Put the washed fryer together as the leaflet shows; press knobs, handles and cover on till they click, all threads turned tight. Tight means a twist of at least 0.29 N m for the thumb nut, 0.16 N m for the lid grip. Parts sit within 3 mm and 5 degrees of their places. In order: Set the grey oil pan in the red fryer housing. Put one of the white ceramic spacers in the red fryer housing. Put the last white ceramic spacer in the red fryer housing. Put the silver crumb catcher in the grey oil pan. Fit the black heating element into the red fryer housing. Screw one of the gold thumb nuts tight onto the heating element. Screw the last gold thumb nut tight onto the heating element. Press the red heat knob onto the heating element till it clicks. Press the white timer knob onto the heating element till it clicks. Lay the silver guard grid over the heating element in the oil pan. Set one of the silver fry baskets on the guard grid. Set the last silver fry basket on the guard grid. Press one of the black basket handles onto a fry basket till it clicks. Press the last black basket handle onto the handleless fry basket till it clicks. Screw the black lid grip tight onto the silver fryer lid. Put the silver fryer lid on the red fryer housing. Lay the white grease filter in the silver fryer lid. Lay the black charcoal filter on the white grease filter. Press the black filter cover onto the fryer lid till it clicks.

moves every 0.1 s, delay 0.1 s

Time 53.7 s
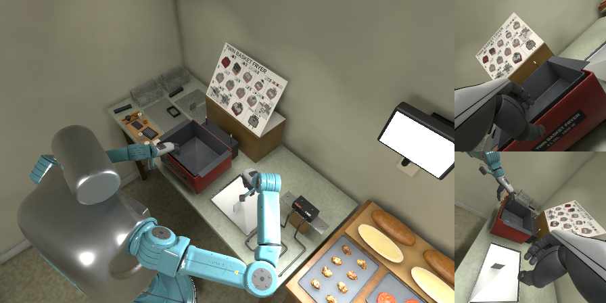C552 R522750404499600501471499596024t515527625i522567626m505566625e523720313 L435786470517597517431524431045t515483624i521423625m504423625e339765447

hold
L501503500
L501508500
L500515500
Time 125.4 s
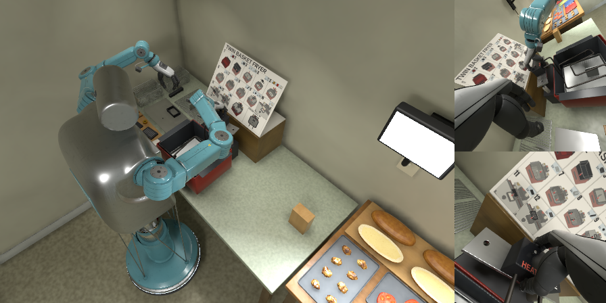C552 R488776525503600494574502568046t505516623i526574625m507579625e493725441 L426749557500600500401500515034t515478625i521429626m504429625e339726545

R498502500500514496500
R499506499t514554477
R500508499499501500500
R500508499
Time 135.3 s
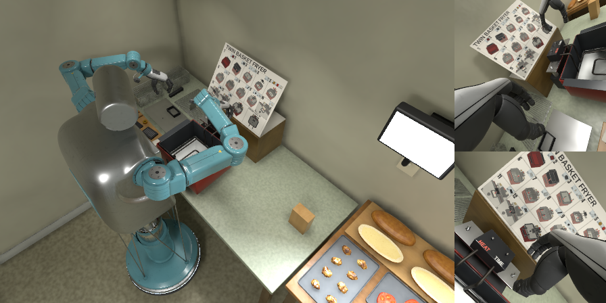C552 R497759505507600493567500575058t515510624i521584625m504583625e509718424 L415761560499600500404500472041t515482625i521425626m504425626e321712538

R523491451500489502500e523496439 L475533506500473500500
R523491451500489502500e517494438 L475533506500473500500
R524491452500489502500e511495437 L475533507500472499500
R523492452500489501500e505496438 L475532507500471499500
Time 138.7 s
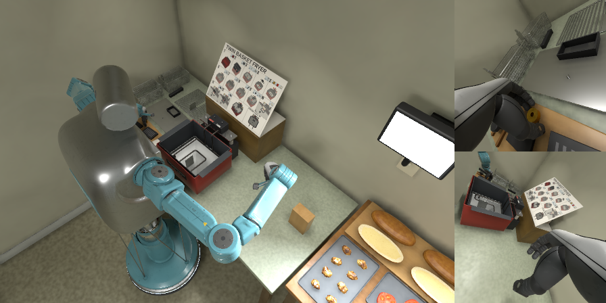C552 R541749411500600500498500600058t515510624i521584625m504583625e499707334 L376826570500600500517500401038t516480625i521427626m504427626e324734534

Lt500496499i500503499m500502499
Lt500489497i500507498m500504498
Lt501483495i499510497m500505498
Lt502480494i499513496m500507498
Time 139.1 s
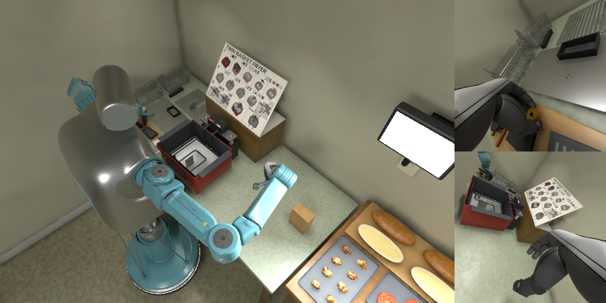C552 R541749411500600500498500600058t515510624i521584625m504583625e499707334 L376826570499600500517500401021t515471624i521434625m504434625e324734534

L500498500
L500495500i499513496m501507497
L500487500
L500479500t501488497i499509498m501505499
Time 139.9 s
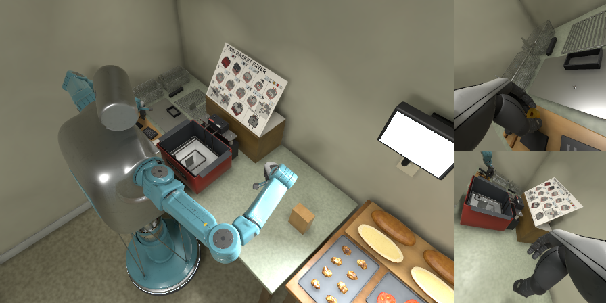C552 R541749411500600500498500600058t515510624i521584625m504583625e499707334 L376814570500600500517500401020t516470624i521436625m504435625e321726536

L501499500t501482494i500512496m500507497
Lt501481494i499512496
L501499499
L506495498
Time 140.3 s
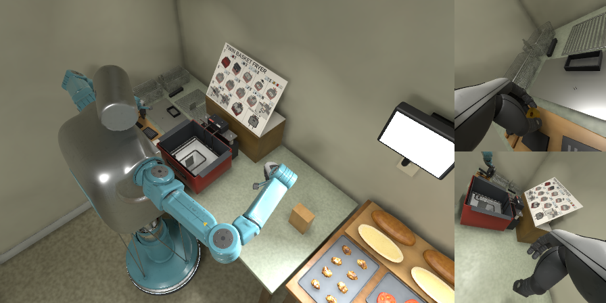C552 R541749411500600500498500600058t515510624i521584625m504583625e499707334 L376814570499600500517500401019t516470624i522436625m504436625e321724536

L514488496500502500500
L526479493500504500500
L536472489500505500500e511508505
L542470487500505500500e516514506
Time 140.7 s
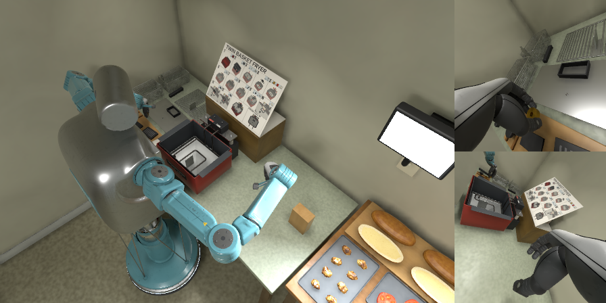C552 R541749411500600500498500600058t515510624i521584625m504583625e499707334 L384807568500600500514500401019t515470624i521436625m504436625e322726536

L545472486500506500500e521521506
L547475485500506500500e527527506
L549477485500506500500e534529506
L550479485500507500500e539527506
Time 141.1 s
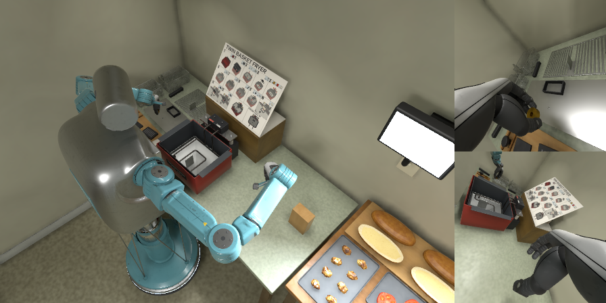C552 R541749411500600500498500600058t515510624i521584625m504583625e499707334 L404796562500600500505500400019t515470624i521436625m504436625e331734539

L549479485500507500500
L548479485500507500500
L549479485500506500500
L549480485500506500500
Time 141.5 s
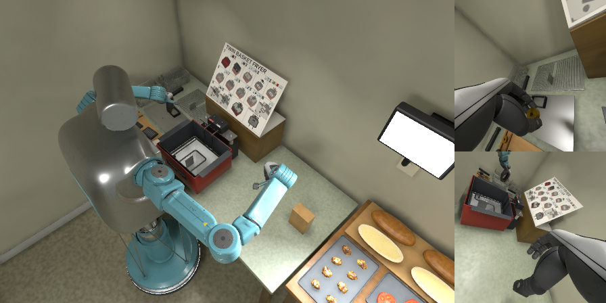C552 R541749411500600500498500600058t515510624i521584625m504583625e499708334 L424787555499600500495500400019t515470624i521436625m504436625e349744541

L550481485500507500500
L550483484500507500500e551501498
L550484484500507500500e551497496
L551487484501507500500e550496493
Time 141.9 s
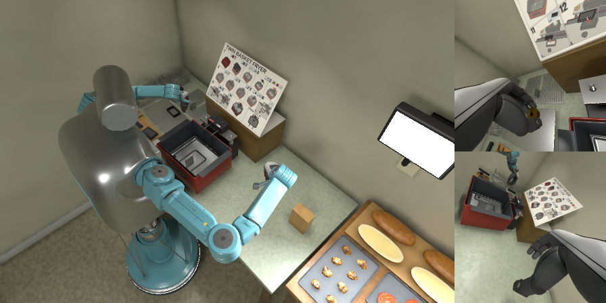C552 R541749411500600500498500600058t515510624i521584625m504583625e499707334 L446779549499600500486500401019t515470624i521436625m504436625e370747541

L552491483501507500500e548495490
L552496483500507500500
L547500485500506499500
L529502491500504499500
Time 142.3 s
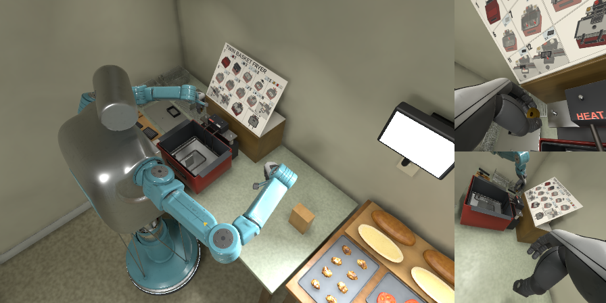C552 R541749411500600500498500600058t515510624i521584625m504583625e499707334 L468776541498600501476500403019t515470624i521436625m504436625e391745536

L510502497
Lm501507497
L499500501
hold
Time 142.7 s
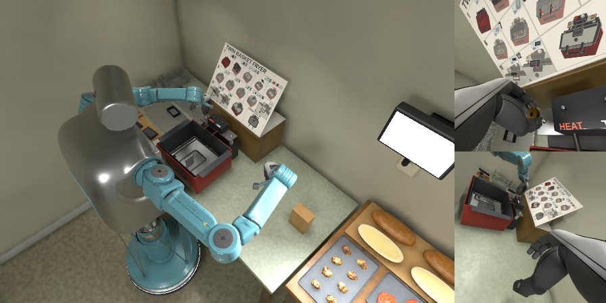C552 R541749412500600500498500600058t515510624i521584625m504583625e499707334 L472777540499600501474500404019t515470624i521436625m504436625e397745534

hold
L499500500
L499501500499500499500
L499504500
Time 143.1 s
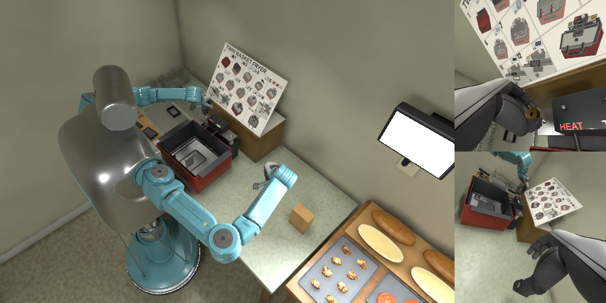C552 R541749411500600500498500600058t515510624i521584625m504583625e499707334 L472776540499600501474500404019t515470624i521436625m504436625e397745534

L499508500
L500512500
L500514500
L500513500
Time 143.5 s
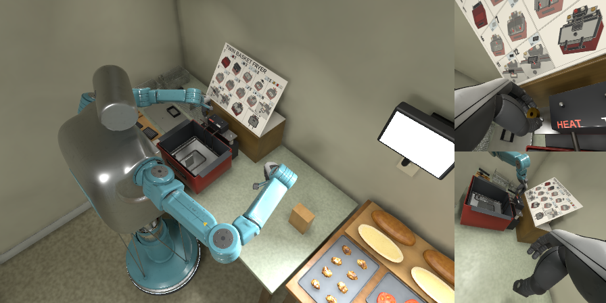C552 R541749411500600500498500600058t515510624i521584625m504583625e499707334 L472780540500600500474500404019t515470624i521436625m504436625e396746533

L500511500
L500507500
hold
hold
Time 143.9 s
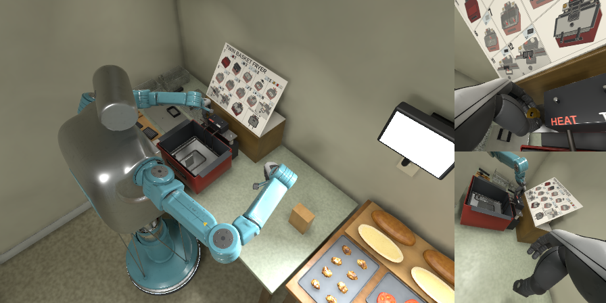C552 R541749411500600500498500600058t515510624i521584625m504583625e499707334 L472784540500600500473500404019t515470624i521436625m504436625e395748533

L500500501500508500500
L500501501500518499500
L499501501500532499500e472493517
L499501501500545500500
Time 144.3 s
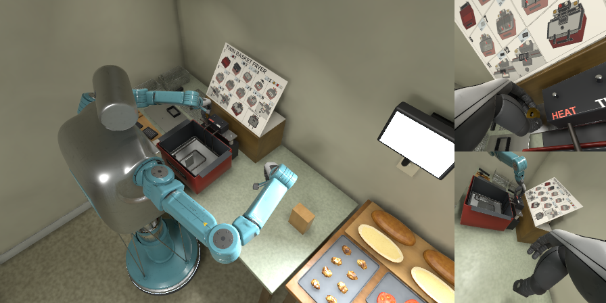C552 R541749411500600501498499600058t515510624i521584625m504583625e499707334 L472784540500600500457500410019t516470624i521437625m504436624e392748534

L500501501500552500500
L499501501500552500500
L499501501500547500500
L500501501500540500500
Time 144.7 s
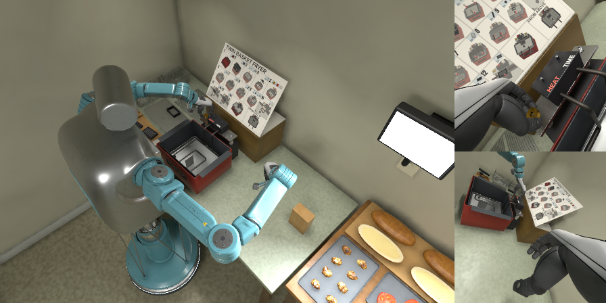C552 R541749411500600501498499600058t515510624i521584625m504583625e499707334 L472784540499600500408500461019t517470624i521437625m504436624e379743542

L500501501499530499500
L500501501499521499500
L501501501500511499500
L501501501500504500500t499481494i499510497m501507497
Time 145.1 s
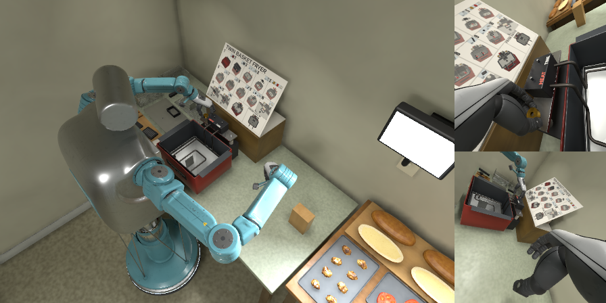C552 R541749411500600500498500600058t515510624i521584625m504583625e499707334 L472784540500600500400500499019t517470624i521437625m504436624e376739544

hold
hold
L500501501500499500500t498485496i499508498m500505498
L500501501500497500500t499495499i500503500m500502500
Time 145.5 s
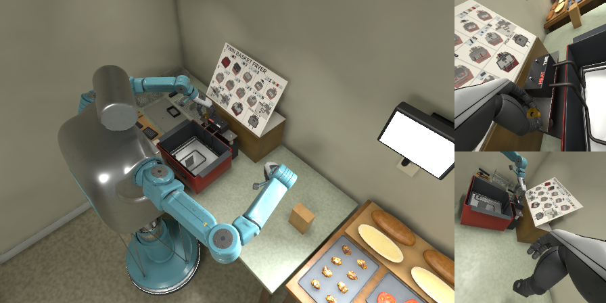C552 R541749411500600500498500600058t515510624i521584625m504583625e499707334 L472784540500600500400500500019t517470624i521436625m504437624e376739544

L501501501500491500500t500501500i500499500m500499500
L501501501500483501500t500501500e501501500
L500502501500470501500t500501500i500498500m500498500
R500500500 L501501500500459500500t500501500i500498500m500498500
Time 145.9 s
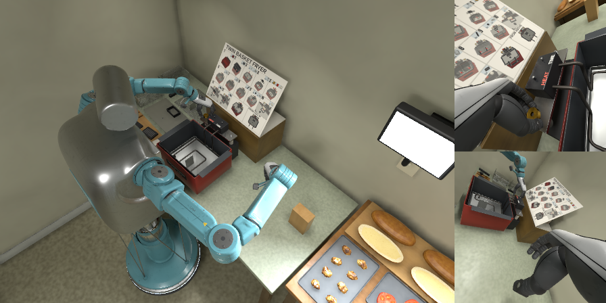C552 R541749411500600500498500600058t515510624i521584625m504583625e499707334 L472785540499600500402499482023t516473625i521434625m504435624e376740544

L501500499500457499500
L501499500501461499500
L501499501501470500500t501501500
L500500500500479500500t500501500m500499500
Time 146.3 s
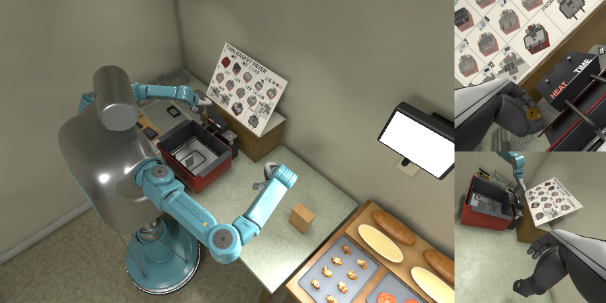C552 R541749411500600500498500600058t515510624i521584625m504583625e499708334 L472785540500600500428500431026t516474625i521433625m504434624e382744541

L500500500500489500500
hold
Lt499500500
hold
L501500499
L508501493
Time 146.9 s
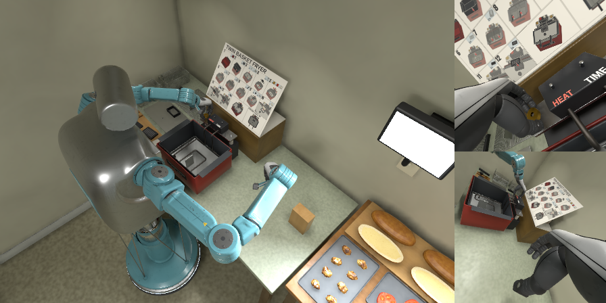C552 R541749411500600500498500600058t515510624i521584625m504583625e499708334 L472784540500600500438500421027t516475625i521433625m504433624e386746538

L515501490i500499500m500499501
L514500501
L508500512
L498500511
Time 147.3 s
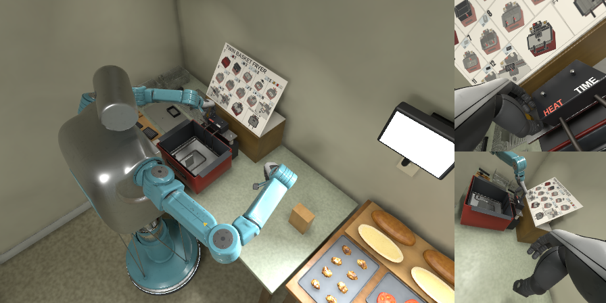C552 R541749411500600500498500600058t515510624i521584625m504583625e499708334 L477785539500600500438500422028t516475625i521432625m504432625e390746537

L491500503e491496505
L487500504t497498499e488497506
L487500509t496498499
L491500513t495497499
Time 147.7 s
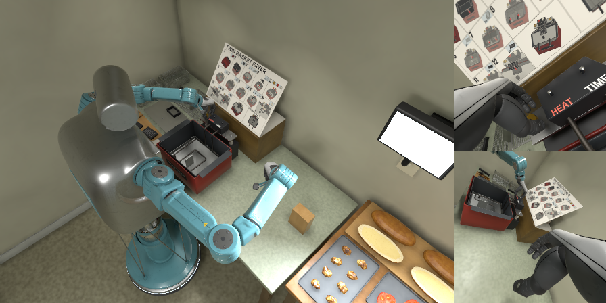C552 R541749411500600501498499600058t515510624i521584625m504583625e499707333 L475785541501600500438500422030t519477625i521432625m504432625e388745538

L494500514t494495499
L488500505t494491499
L482500494t496489498
L492500483t499493499
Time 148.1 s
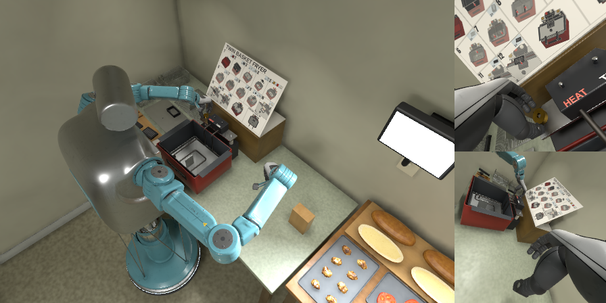C552 R541749411500600500498500600058t515510624i521584625m504583625e499707334 L471785544500600500438500422031t513478625i521432625m504432625e383745540

L507500480t502500500
L520500481t503502501
L524501486i500505499
L520500501t501502500i500504499
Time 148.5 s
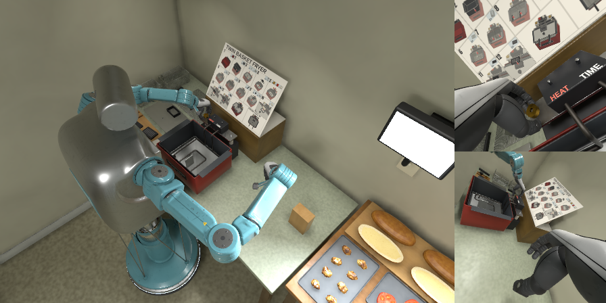C552 R541749412500600500498500600058t515510624i521584625m504583625e499707334 L472785538500600500438501421029t514473624i521429626m504429626e386747538

L512500517i500501500m500504499
L501500516m500501499
L492500506e491496505
L487500504t498498500
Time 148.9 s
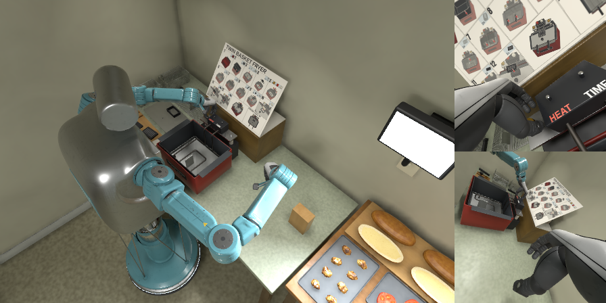C552 R541749411500600500498500600058t515510624i521584625m504583625e499707333 L477785541500600500438500422029t517477624i521432625m504432625e390746537

L487500508
L491501513t495497500
L494501515t494495499
L487501506t494491499m500500501
